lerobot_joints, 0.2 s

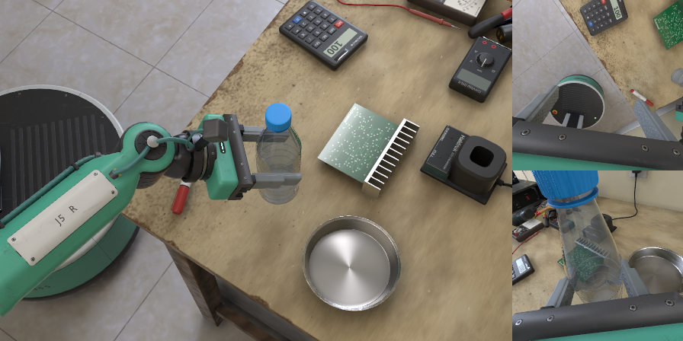R joints 39 79 -61 120 5 -39 80, 613 -422 163, 91 1 -42, 2 -100 1, 61. L joints 102 0 -86 71 100 -98 71, 600 -110 342, 0 0 -100, 0 -100 0, 110. Torso joints 599. Camera 520 -802 927, 6 43 -90, 98 -20 -4
{"right_j1.pos": 39.4, "right_j2.pos": 79.4, "right_j3.pos": -60.5, "right_j4.pos": 120.0, "right_j5.pos": 5.4, "right_j6.pos": -39.0, "right_j7.pos": 79.7, "right_grip.pos": 55, "left_j1.pos": 102.5, "left_j2.pos": 0.4, "left_j3.pos": -85.9, "left_j4.pos": 70.6, "left_j5.pos": 100.4, "left_j6.pos": -98.0, "left_j7.pos": 71.4, "left_grip.pos": 100, "t1.pos": 599.4}

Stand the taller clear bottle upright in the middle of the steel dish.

{"right_j1.pos": 40.9, "right_j2.pos": 80.0, "right_j3.pos": -60.2, "right_j4.pos": 115.8, "right_j5.pos": 9.3, "right_j6.pos": -34.8, "right_j7.pos": 76.5, "right_grip.pos": 54, "left_j1.pos": 102.5, "left_j2.pos": 0.3, "left_j3.pos": -85.9, "left_j4.pos": 70.5, "left_j5.pos": 100.4, "left_j6.pos": -98.0, "left_j7.pos": 71.4, "left_grip.pos": 100, "t1.pos": 599.4}
